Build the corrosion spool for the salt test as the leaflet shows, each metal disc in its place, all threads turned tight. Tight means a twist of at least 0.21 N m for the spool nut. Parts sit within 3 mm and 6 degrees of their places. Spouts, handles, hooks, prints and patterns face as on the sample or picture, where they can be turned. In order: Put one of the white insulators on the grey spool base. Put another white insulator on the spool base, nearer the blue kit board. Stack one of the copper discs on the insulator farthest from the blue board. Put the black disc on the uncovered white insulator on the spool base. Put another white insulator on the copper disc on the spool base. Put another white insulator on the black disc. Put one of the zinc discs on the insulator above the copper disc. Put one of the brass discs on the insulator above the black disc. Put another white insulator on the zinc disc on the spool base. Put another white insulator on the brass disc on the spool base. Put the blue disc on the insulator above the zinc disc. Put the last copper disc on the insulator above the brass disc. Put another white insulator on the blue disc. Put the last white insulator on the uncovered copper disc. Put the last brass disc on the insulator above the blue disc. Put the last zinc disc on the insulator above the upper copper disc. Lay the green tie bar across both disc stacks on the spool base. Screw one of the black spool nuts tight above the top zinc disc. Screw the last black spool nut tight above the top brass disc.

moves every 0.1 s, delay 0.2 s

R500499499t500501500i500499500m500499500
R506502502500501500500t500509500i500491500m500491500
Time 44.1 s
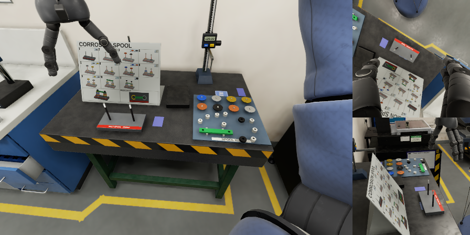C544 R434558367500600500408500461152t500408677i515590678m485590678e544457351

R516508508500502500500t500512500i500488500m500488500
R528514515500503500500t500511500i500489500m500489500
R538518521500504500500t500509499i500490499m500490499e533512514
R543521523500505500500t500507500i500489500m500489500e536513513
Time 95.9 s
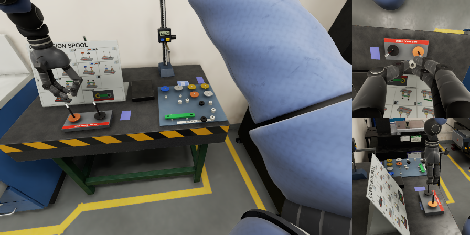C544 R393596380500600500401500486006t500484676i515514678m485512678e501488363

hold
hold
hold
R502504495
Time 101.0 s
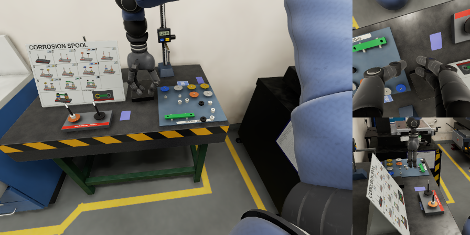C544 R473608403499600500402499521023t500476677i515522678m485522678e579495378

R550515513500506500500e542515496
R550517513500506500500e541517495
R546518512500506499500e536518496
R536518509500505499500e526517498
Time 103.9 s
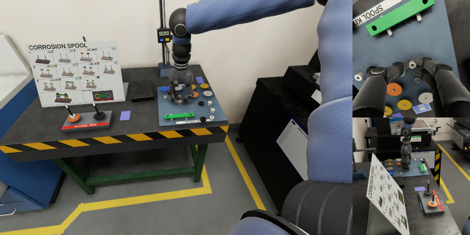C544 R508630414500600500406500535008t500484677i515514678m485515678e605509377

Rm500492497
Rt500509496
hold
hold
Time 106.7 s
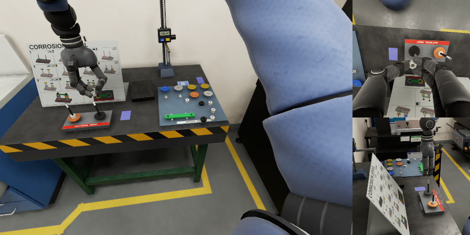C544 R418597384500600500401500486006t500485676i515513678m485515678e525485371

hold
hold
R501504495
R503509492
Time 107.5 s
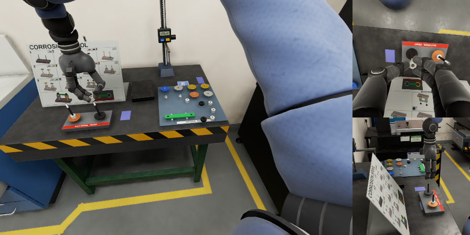C544 R417601382499600500401499485006t500485676i515513678m485515678e524488372

R500517499
R500526499e496516508
R500534499e494520509
R499536499e494522510
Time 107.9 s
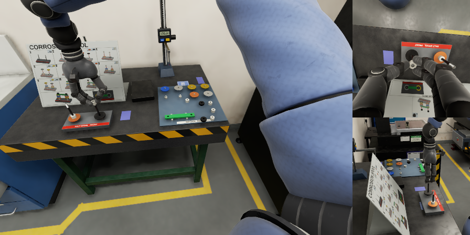C544 R417611382499600500401499485006t500485676i515513678m485515678e524492375

R499528498e495519509
R500518498t500506498i500495498m500494498e497513506
R500507498t500502499i500498499m500498499
Rt500499500i500501500m500501500
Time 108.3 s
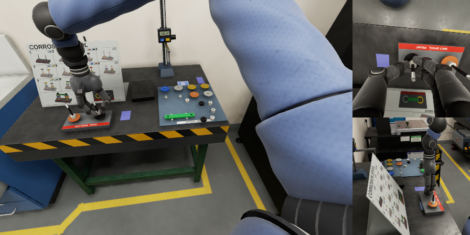C544 R417621382499600500401500485006t500485676i515513678m485515678e522499377

Rt500498500i500502500m500502500
Rt500497500i500504500m500504500
Ri500503500m500503500
hold
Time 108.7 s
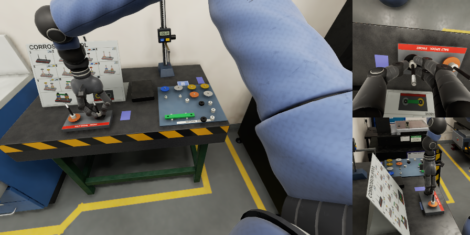C544 R417622382499600500401499485011t500482676i515515678m485517678e522499378

Ri500503500m500501500
Rm500499500
Rm500499500
Rt500499500
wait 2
R499484499t500492500i500508500m500509500
R499468499t500483500i500516500m500517500
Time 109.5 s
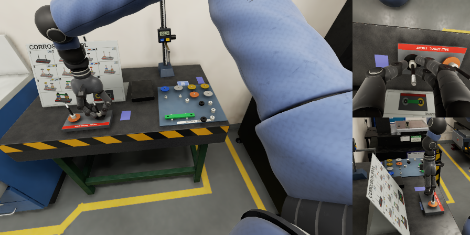C544 R417622382499600500401499485016t500480676i515519678m485518678e522499378

R499453499t500484500i500516500m500517500e505476489
R502449500t500489500e506473487
R510452506500498500500e513475489
R520463513500495500500e520481493
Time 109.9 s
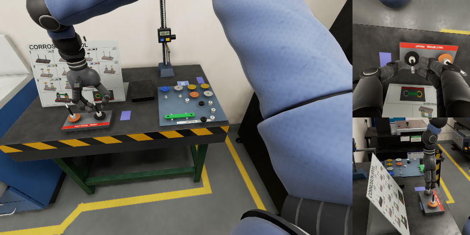C544 R417608382499600501401499485045t500465677i515533678m485533678e525490373

R532480522500492499500e528489499
R540496527500491499500e532497504
R543506530500490499500e535503507
R543509530500490500500e534505507
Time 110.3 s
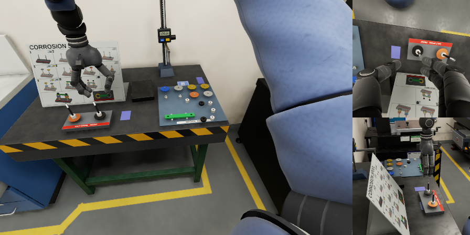C544 R427596389499600501403499477051t500463677i515536678m485536678e537484373

R543510530500490500500e533505507
R543511529500490499500e532506506
R543512529500490499500e530507505
R543513529501490500500e530507504
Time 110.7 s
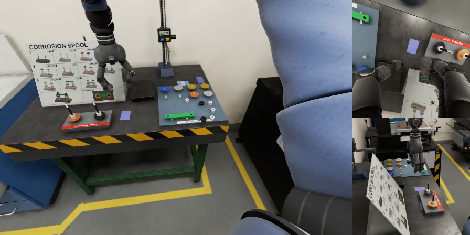C544 R445600402499600500407499463051t500463677i515536678m485536678e551485375

R543512529501491500500e529507504
R543512529501491499500e527508504
R542512530500490499500e525508503
R542512530500490500500e528516506
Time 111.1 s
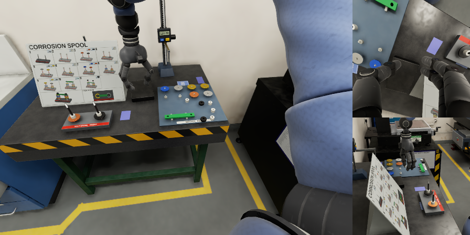C544 R463606415499600500413499450051t500463677i515536678m485536678e564487376

R543512529501490500500e531523509
R544513529501490499500
R543512529501490499500
R542512529501490499500
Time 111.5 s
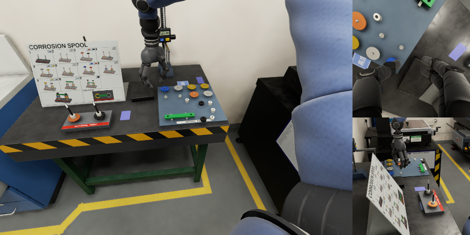C544 R481611428499600500422499438051t500463677i515536678m485536678e577494378

R541514529501491500500e524523506
R539516526500492500500e522525507
R530517520500493500500
R519515513501495499500
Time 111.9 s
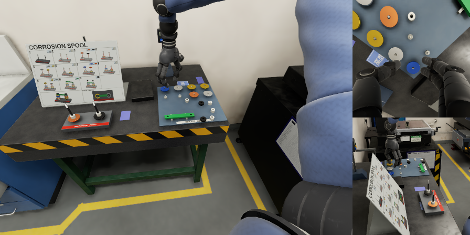C544 R499618441499600500431499428051t500463677i515536678m485536678e587501380

R507508505
hold
R500498499
hold
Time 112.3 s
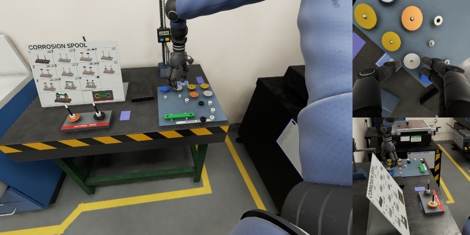C545 R506623446500600500435500424051t500463677i515536678m485536678e588504380

hold
hold
R499506498
R498514498e501518507
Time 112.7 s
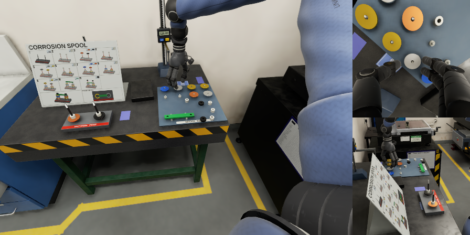C544 R506623446500600500435500424051t500463677i515536678m485536678e588504380

R499516499e503523509
R500513499e504520507
R500506499e502512504
hold
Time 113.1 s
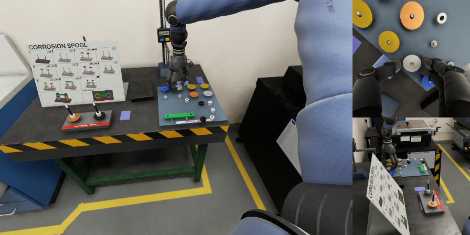C545 R506630446500600500435500424051t500463677i515536678m485536678e590510383

hold
Rt500504500i500496500m500496500
Rt500505500i500495500m500495500
Rt500505500
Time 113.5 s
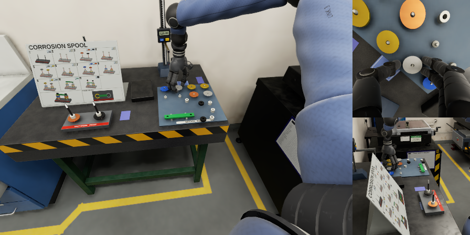C544 R506630447500600500435500424050t500463677i515535678m485535678e590511383

Rt500505500i500495500m500495500
Rt500505500i500495500m500499500
Rt500501500i500495500m500501500
Rt500502500i500499500m500499500
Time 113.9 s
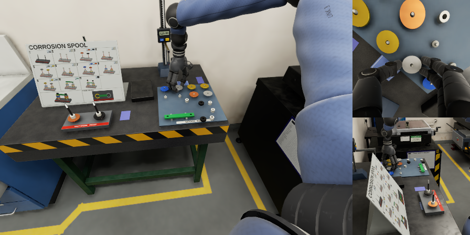C544 R506630447500600500435500424043t500467677i515532678m485532678e590511383

Rt500505498i500496499m500495499
Rt500509497i500494498m500493498
Rt500512497i500492498m500492498
Rt500510497i500492498
hold
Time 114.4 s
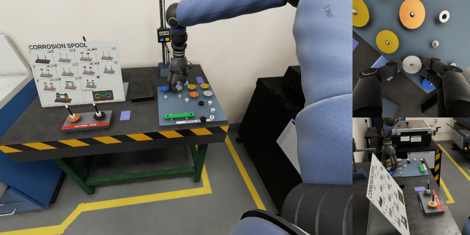C544 R506630447500600500435500424041t500468676i515532678m485531678e590511383

Ri500492498
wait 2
R499491498
R497482497
R485474491500502500500
R472473485500505500500
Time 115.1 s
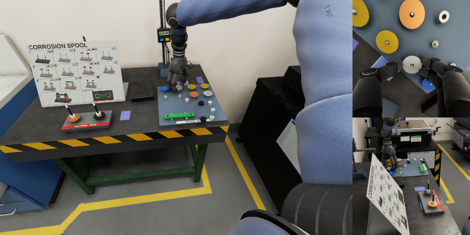C545 R506627446500600500435500424040t500469676i515532678m485531678e590509382

R461476479500507500500e477490502
R456482476500508500500e473492503
R453484474500508500500e470494504
R453484475500508500500e469496504
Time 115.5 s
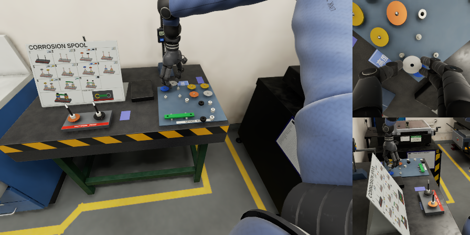C544 R494619440499600500430500429040t500469676i515532678m485531678e582505382

R453483475500508500500e468496503
R453484474500508500500e464488499
R453484474500508500500e462481495
R453482474500508501500e462484495
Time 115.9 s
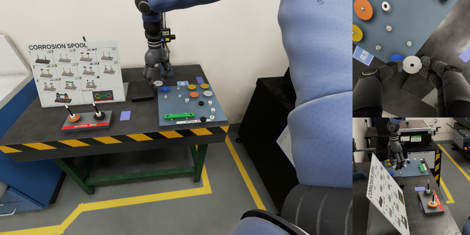C544 R474612430500600501422500438040t500469676i515532678m485531678e569500382

R453483475499508501500e465493498
R453484476499508501500e464497499
R453484475500508500500e461490494
R453484474500508500500e458483488
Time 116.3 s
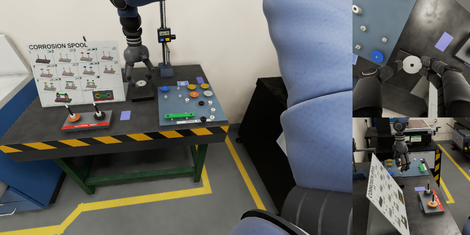C544 R455606419499600500415500448040t500469676i515532678m485531678e554495380

R453483474500508500500e459487489
R453482475500508501500e461495492
R453485475500508501500e462499493
R453487475500508500500e459493487
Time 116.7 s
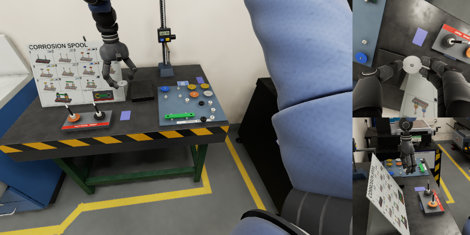C544 R436600409500600500409500458040t500469676i515532678m485531678e537489376

R452490474500508500500e455490483
R452494474500508500500e456497486
R452500474500508501500e458507490
R452505474500508501500e458513492
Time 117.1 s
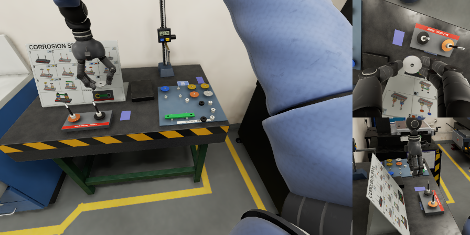C544 R416596398500600500405500469040t500469676i515532678m485531678e519485369

R454506475500508501500e458515492
R457505477500507500500e461514491
R467504482501505500500e469511492
R478503487501504500500e479510495
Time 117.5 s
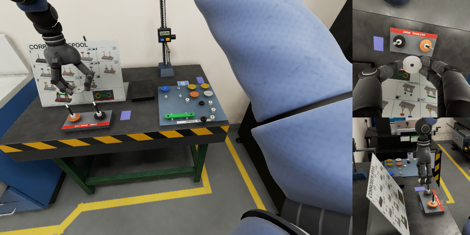C544 R395598387500600500402500481040t500469676i515532678m485531678e502490364

R489500493e490506498
Re496504500
R500498499500500501500
hold
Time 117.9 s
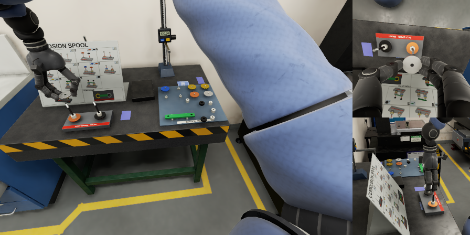C544 R389599384500600500401500485040t500469676i515532678m485531678e497491363

R500499497
R501501489
R502503483
R502506484
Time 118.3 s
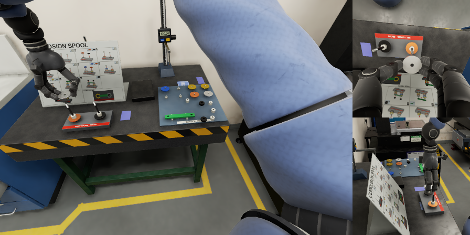C544 R389599383499600500401499485040t500469676i515532678m485531678e498492363

R501508489
R500509494
R500509497
R500508499e497506501
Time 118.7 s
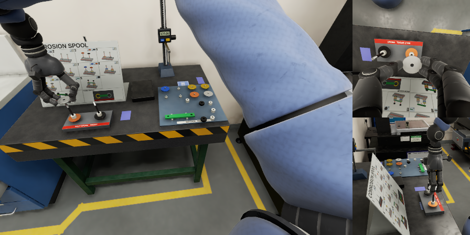C544 R390602378499600500401499485040t500469676i515532678m485531678e498493365

R500509499e497506501
R500514498e496510504
R500521498e496515507
R499528499e495519508
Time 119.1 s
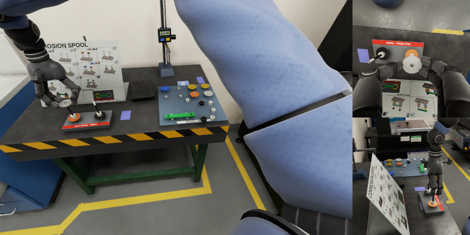C544 R390606378499600500401499485040t500469676i515532678m485531678e498495366

R499529499e495520508
R500523499e496516506
R500514499t500507499i500494499m500494499
R500505498t500502500i500498500m500498500
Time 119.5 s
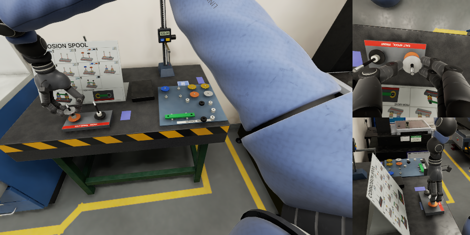C544 R390618378499600500401499485040t500469676i515532678m485531678e497502368

R500501498t500499500i500501500m500501500
Rt500498500i500502500m500502500
Rt500498500i500503500m500503500
hold
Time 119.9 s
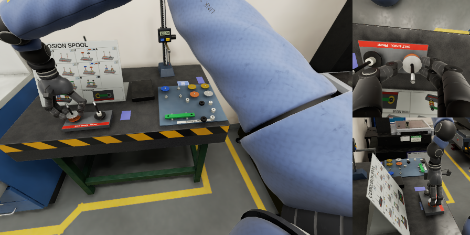C544 R390621378499600500401499485043t500467677i515533678m485532678e497503369

hold
Rt500498500
Rm500501500
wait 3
R499483499t500499500i500501500m500501500
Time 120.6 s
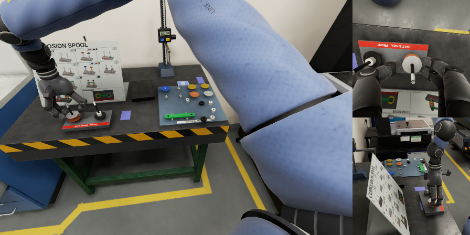C544 R390621378499600500401499485048t500464677i515535678m485535678e497503369

R499466499
R500450499t500499500e503475488
R503447500m500501500e504471486
R514454507500499500500
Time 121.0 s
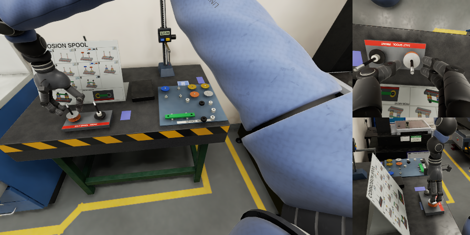C544 R390609378499600500401499485050t500463677i515536678m485535678e498496366

R528468514500498500500
R541484521499497499500
R549495524499496499500e541494513
R551500525500496500500e544495513
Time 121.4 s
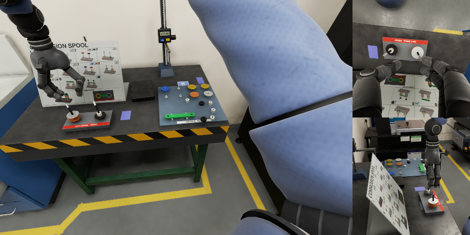C544 R403595385499600500402499482050t500463677i515536678m485536678e509487367

R551500524500496500500
R550501523500496499500
R550503525500496499500
R549506525500496499500e540501508
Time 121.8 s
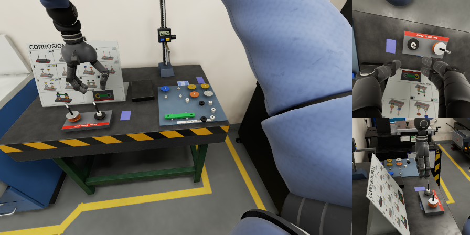C544 R422596394498600500403499476050t500463677i515536678m485536678e529486372

R549508524500496499500e539501507
R549509523500496499500e538504507
R549510524500497499500e539507507
R549511524501497500500e538507505
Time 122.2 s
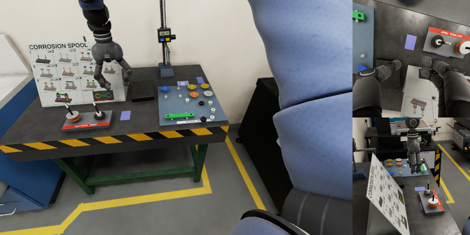C544 R442599405499600500404499471050t500463677i515536678m485536678e546486375

R549511524501496500500e537507504
R549510523500496499500e536507503
R549510524500496499500e534508503
R549510524500496499500e534508502
